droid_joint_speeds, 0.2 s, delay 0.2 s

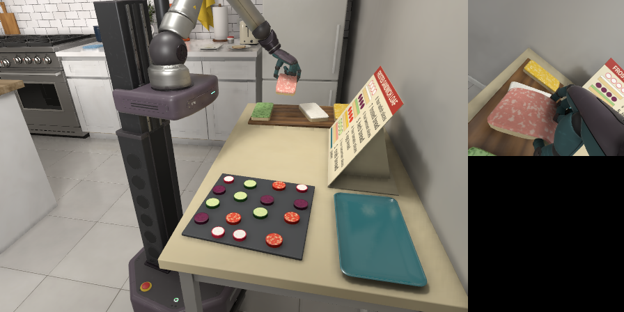R joints -85 43 -13 93 -44 36 99, 291 509 167, 0 0 -100, 98 21 0, 40, tips 16 11 115, 16 87 122, 6 44 72, -10 40 64, -21 39 58. Torso joints 767. Base. Camera 683 -800 522, -40 78 -47, 90 44 -4

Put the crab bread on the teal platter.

[0.16, -0.48, 0.09, -0.03, 0.18, 0.35, -0.49, 0.60, 0.000, 0.000, 0.000, 0.000, 0.000, 0.000, 0.000, 0.000, 0.000, 0.000, 0.000, 0.000, 0.000, 0.000, 0.000, 0.000, 0.000, 0.000, 0.00]
